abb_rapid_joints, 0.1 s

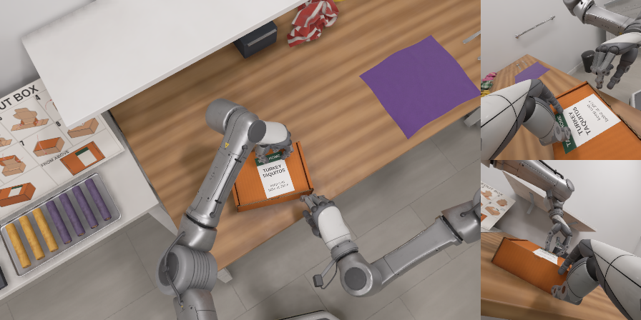R joints 67 39 -112 123 -25 -91 129, 561 -23 62, 60 23 -77, 78 2 62, 14, tips 15 29 134, 17 71 135, 7 47 80, -11 43 71. L joints 63 21 -33 67 84 -90 -39, 701 27 91, -19 1 -98, -3 100 1, 18, tips 15 -27 134, 16 -75 135, 7 -47 81, -11 -44 71. Torso joints 718. Base. Camera 359 159 1136, 32 -4 -95, -21 -98 -3
T_ROB_R: MoveAbsJ [67.2,39.4,-111.6,123.0,-24.8,-91.3,129.1], vmax, fine, tool0;
T_ROB_R: g_MoveTo 13.6;
T_ROB_R: Set_thumb [15.1,29.4,134.1];
T_ROB_R: Set_index [16.5,71.4,135.3];
T_ROB_R: Set_middle [6.7,47.0,80.4];
T_ROB_R: Set_ring [-10.5,43.3,71.5];
T_ROB_L: MoveAbsJ [63.0,20.7,-33.2,67.1,83.9,-89.6,-39.0], vmax, fine, tool0;
T_ROB_L: g_MoveTo 18.1;
T_ROB_L: Set_thumb [14.6,-26.7,134.2];
T_ROB_L: Set_index [16.2,-74.9,135.2];
T_ROB_L: Set_middle [7.0,-47.1,80.5];
T_ROB_L: Set_ring [-10.8,-43.6,71.0];
Set_torso [717.8];
Set_base [0.0,0.0,0.0];

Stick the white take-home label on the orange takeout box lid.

T_ROB_R: MoveAbsJ [67.1,38.8,-112.4,120.1,-25.1,-89.7,130.6], vmax, fine, tool0;
T_ROB_R: g_MoveTo 13.5;
T_ROB_R: Set_thumb [15.5,29.2,134.1];
T_ROB_R: Set_index [16.3,71.8,135.3];
T_ROB_R: Set_middle [6.7,47.2,79.9];
T_ROB_R: Set_ring [-10.6,43.5,71.4];
T_ROB_L: MoveAbsJ [59.6,22.2,-33.2,74.5,83.2,-89.3,-35.8], vmax, fine, tool0;
T_ROB_L: g_MoveTo 7.6;
T_ROB_L: Set_thumb [15.9,-32.7,133.5];
T_ROB_L: Set_index [17.6,-65.8,133.3];
T_ROB_L: Set_middle [7.0,-47.2,80.2];
T_ROB_L: Set_ring [-10.8,-43.6,71.1];
Set_torso [716.4];
Set_base [-0.1,0.1,0.0];
